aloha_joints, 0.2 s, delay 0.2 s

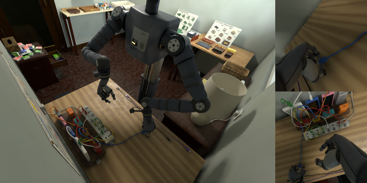R joints 45 15 -65 112 44 -93 133, 409 88 246, -21 72 -66, 57 -46 -68, 15, tips 15 26 124, 15 68 125, 6 43 74, -10 40 66, -21 39 60. L joints 16 55 -77 114 2 -92 138, 305 316 21, 2 -1 -100, -44 -90 0, 4, tips 18 -33 106, 18 -61 108, 7 -44 66, -10 -41 58, -22 -40 53. Torso joints 885. Base. Camera 708 497 856, -56 -42 -72, -69 71 12
[0.283, 0.957, -1.344, 1.997, 0.040, -1.598, 2.414, 0.05, 0.018, -0.033, 0.106, 0.018, -0.061, 0.108, 0.007, -0.044, 0.066, -0.010, -0.041, 0.058, -0.022, -0.040, 0.053, 0.789, 0.267, -1.128, 1.959, 0.775, -1.628, 2.314, 0.15, 0.015, 0.026, 0.124, 0.015, 0.068, 0.125, 0.006, 0.043, 0.074, -0.010, 0.040, 0.066, -0.021, 0.039, 0.060, 0.885, 0.000, 0.000, 0.000]

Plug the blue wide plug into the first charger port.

[0.291, 1.036, -1.328, 2.230, -0.104, -1.603, 2.448, 0.00, 0.018, -0.037, 0.104, 0.019, -0.054, 0.105, 0.007, -0.044, 0.063, -0.010, -0.041, 0.057, -0.022, -0.042, 0.051, 0.787, 0.264, -1.131, 1.954, 0.771, -1.623, 2.314, 0.16, 0.015, 0.025, 0.124, 0.015, 0.068, 0.125, 0.006, 0.043, 0.074, -0.010, 0.040, 0.066, -0.021, 0.039, 0.060, 0.886, 0.000, 0.000, 0.000]
